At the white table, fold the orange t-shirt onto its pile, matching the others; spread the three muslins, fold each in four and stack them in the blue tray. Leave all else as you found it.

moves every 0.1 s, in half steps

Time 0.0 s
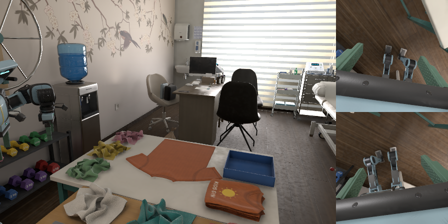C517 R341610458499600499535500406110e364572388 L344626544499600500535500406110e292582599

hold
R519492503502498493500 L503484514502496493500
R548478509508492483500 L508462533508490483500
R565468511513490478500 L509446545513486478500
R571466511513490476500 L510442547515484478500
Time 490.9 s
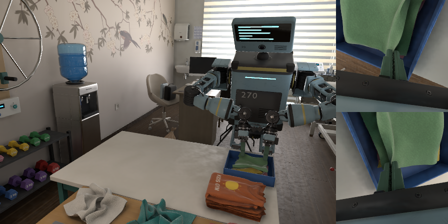C517 R596647534493594467467467412003e533577585 L624647524484594470532534589002e705573521

R504518507 L502518508
R501510504498500500500 L501510504
hold
L500500500
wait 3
R501498506500500500517 L503496505498500500515
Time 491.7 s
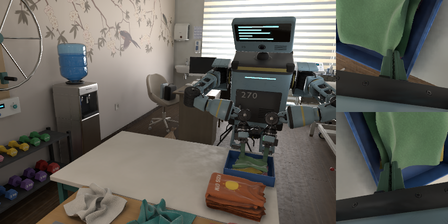C517 R597648535493594466466466412003e534579586 L624649524484594470532534589002e704574522

R502496508 L505494511
R501496506 L504496509500500500500
hold
hold
hold
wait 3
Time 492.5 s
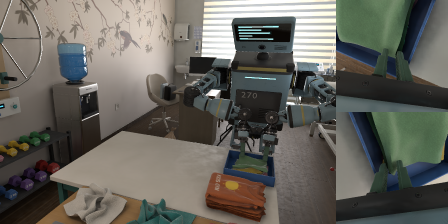C517 R597648536493594466466466412020e533579586 L625648526484594469532534588017e705574522

hold
R500500502508500498500 L500500500507500496500
R503498503516500496500 L500500502513500495500
R503494503517498496500 L499496502517500494500
R503492505519498493500 L501492504519500493500
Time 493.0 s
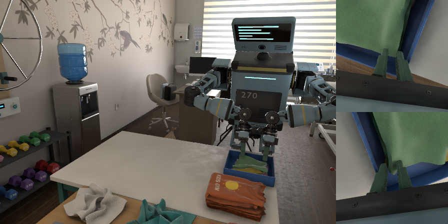C517 R597647537496597476466476409020e534578585 L625647527488597479533524591017e704573522

R501488506517500494500 L501486504518500491500e495482495
R500482506517500496500 L503482503516500492500e495480495
R499468504516500496500 L503468503513502495500
R499456504511500495500 L505454503512502497500
R495448505507500496500 L508446500507500496500
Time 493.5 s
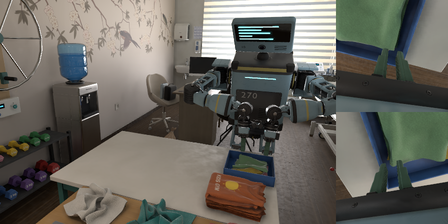C517 R597639538501599489465490407020e533574584 L626638527493599492535510593017e704568521

R489444505506500499500e488464501 L510446498505500497500
R481440505e483460504 L513442493
R475438506e478462512 L520440489
R465438507 L525436483
R460436506 L526434481
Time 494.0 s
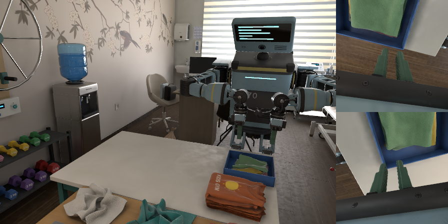C517 R590622540501600491465492407020e528564587 L631622524494600494535508593017e710559520

R455438509500498502500 L530438480500500498500
R452438508 L532438480
R454438507 L531438478e530462505
R459446508 L528446481
R474468504 L518468489
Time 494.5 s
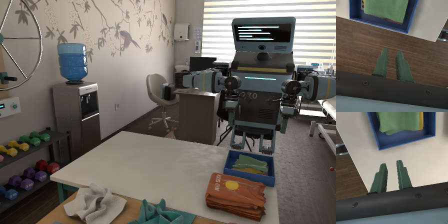C517 R579606542501600491466492406020e520556594 L639606519494600494535508593017e719550521

R490490501 L505490497
L500500498
hold
R500498500500500502540 L500498500500500500540
R500490506499500502540 L501490506498500500540
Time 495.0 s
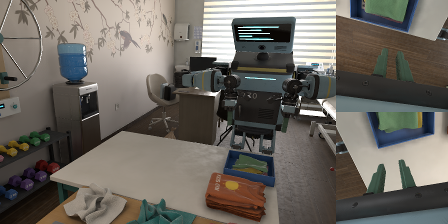C517 R578605542500600491466492406035e519555595 L639605519494600494535508593025e719550521

R495480514496502501540 L505480511496500501540
R493472520496502501540 L506472515496500501540
R492466525496500501540e486476520 L505466519496498501540
R490462527494500501539 L507462521494500501540
R489460530495500503500 L508460523494500501535
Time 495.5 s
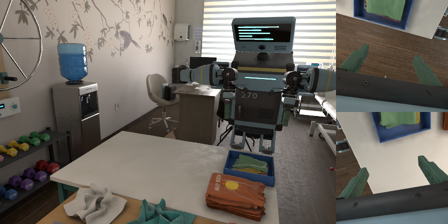C517 R576596548499599487465487407107e516550600 L641596524493599489535513593097e721546522

R489458530495500503500 L508458523495500503500
R488458528494500501500 L508458523495500503500
R490462527494500501500 L507462521494500501500
R492464525495500503500 L505464519494500501500
R493468520 L504470517496500501500
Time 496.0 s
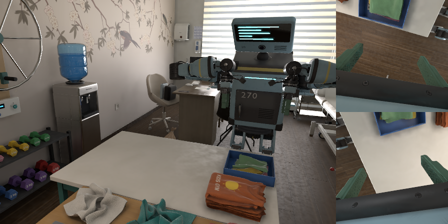C517 R574586555496598481466481408110e513545606 L643585530491598483534519592110e723540523

R494476516498500500500 L505476513498500500500e503480505
R496488509498500500500 L503486505
hold
L500502500500500500500
hold
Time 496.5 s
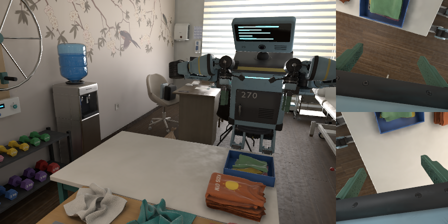C517 R573583557496598480466480408110e512544608 L643583531490598482534520592110e723537524

hold
hold
hold
R500500500
hold
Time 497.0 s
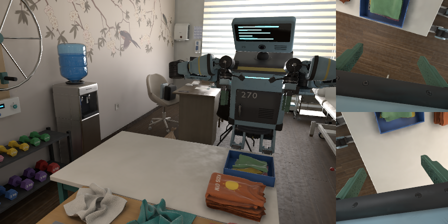C517 R573583557496598480466480408110e512544608 L643583531490598482534520592110e723537524

hold
hold
hold
hold
hold
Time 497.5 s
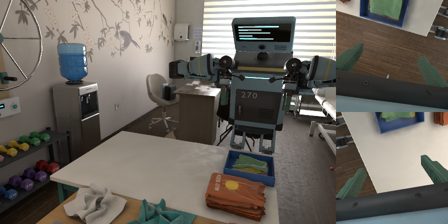C517 R573583557496598480466480408110e512544608 L643583531490598482534520592110e723537524

done
